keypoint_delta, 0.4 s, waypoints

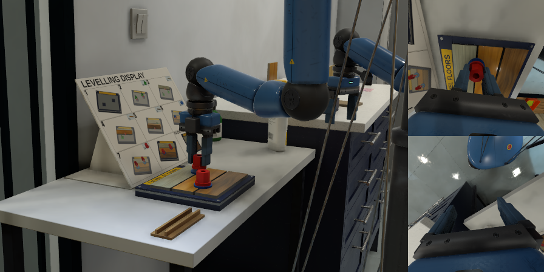R 412 265 1527, 0 100 0, -78 0 -63, 94. L -5 342 1301, 0 100 0, 85 0 -52, 31. Base. Camera 1290, 0 21 98, 100 -2 0

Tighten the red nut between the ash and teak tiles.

R500500500 L500501500462499482538499519 B501500500
